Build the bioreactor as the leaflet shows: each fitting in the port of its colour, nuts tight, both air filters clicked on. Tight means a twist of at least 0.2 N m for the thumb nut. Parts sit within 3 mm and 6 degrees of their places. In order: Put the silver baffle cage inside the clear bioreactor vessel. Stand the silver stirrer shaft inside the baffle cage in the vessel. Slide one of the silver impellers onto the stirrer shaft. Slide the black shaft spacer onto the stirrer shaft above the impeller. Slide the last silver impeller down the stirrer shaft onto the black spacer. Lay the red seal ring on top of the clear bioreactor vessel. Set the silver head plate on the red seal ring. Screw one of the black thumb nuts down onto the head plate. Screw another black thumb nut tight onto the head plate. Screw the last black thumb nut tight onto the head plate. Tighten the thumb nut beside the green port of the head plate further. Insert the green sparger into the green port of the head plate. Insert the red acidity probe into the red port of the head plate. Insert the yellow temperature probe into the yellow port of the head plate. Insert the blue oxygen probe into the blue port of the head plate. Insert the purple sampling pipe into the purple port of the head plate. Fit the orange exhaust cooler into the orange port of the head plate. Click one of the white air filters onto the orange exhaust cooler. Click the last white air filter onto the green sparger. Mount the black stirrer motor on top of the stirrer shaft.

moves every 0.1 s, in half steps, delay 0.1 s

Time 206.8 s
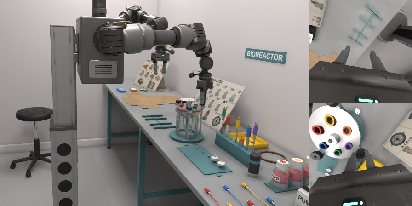C514 R569594631500600500557500582025e543506579 L511567696500600500423500436060e466478733

R498500500500632500500e500498500
R498500500500632500500e500502500
R500500500500634500500e502502498
R500500500500632500500e502502498
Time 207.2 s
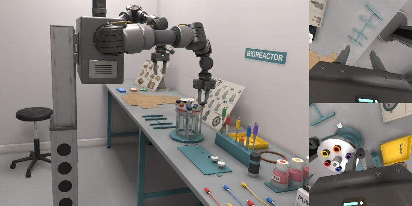C514 R569594631500600500600500507025e543506579 L511567696500600500423500436060e466478733

R500500500500632500500e502500498
R500500500500634500500e502500498
R500500500500632500500
R500500500500632500500e500516500
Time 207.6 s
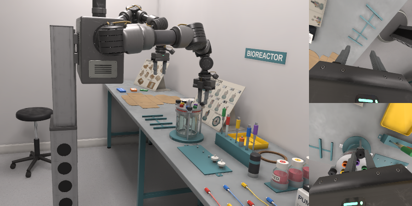C514 R569595631500600500568500427025e543507579 L511567696500600500423500436060e466478733

R500500500500626500500
R500500500500584500500
R500500498500538500500
hold
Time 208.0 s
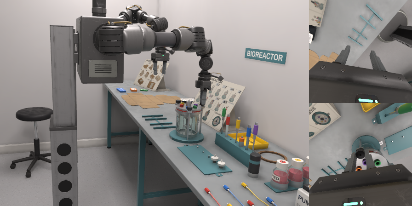C514 R569595631500600500506500400025e544510578 L511567696500600500423500436060e466478733

hold
hold
R500500500500500500510
R500500500500500500506
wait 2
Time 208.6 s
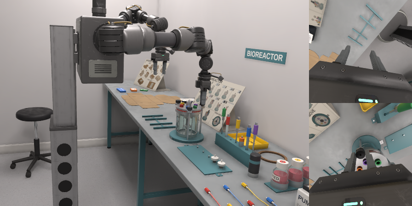C514 R569595631500600500504500400031e544510578 L511567696500600500423500436060e466478733

R500500500500472500500
R498498500500426500500
R498498500500388500500
R498500498500372500500e493468505
